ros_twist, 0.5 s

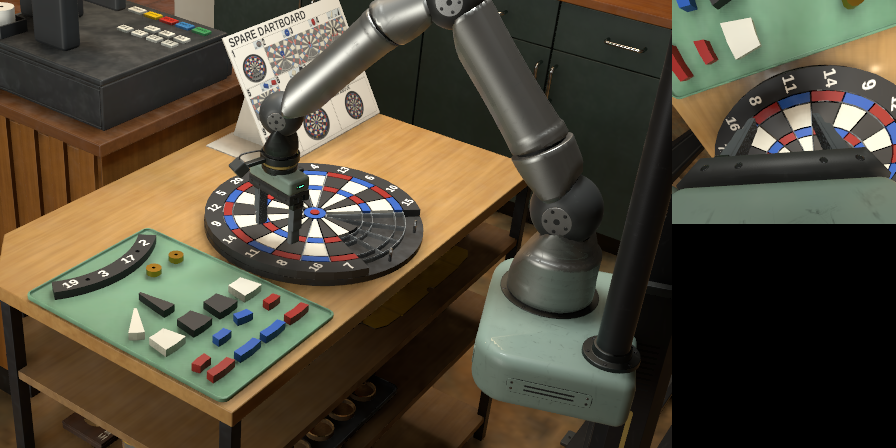R 535 -37 76, 0 0 -100, 85 -53 0, 78. Base. Camera 75 1518 1029, 19 -84 -50, -96 -26 7

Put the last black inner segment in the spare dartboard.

twist: {linear: {x: 0.129, y: 0.197, z: -0.001}, angular: {x: 0.00, y: 0.00, z: 0.17}}
gripper: {position: 0.078}
cmd_vel: {linear: {x: 0.000, y: 0.000}, angular: {z: 0.000}}
